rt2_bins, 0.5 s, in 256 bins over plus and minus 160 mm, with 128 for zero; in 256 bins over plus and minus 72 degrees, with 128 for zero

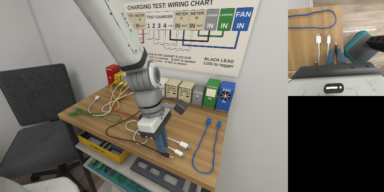R 193 -366 39, -16 -19 -97, -75 66 0, 13. Base. Camera -108 -260 398, 85 -16 -50, -21 -98 -5

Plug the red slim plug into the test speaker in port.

0 182 122 157 128 129 118 186 128 128 128
